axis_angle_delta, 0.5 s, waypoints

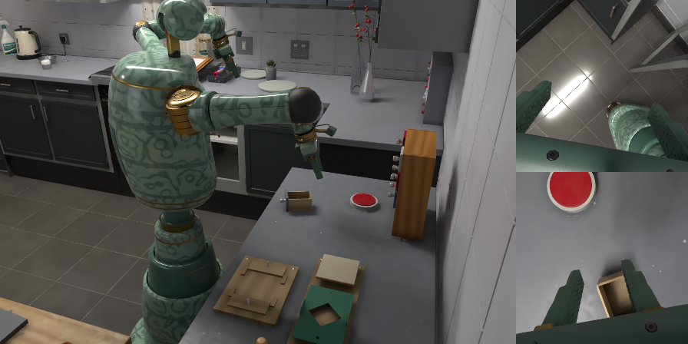R 464 -190 137, 31 -14 -94, -40 -92 0, 44. L 330 439 327, 34 -1 -94, -1 -100 1, 110. Base. Camera -78 -1383 807, 24 86 -46, 96 -28 -2

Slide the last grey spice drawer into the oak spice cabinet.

right position: -14.1 3.7 -3.7; rotation: 0.16 0.57 0.81 10.2
base: 0.0 0.0 0.0
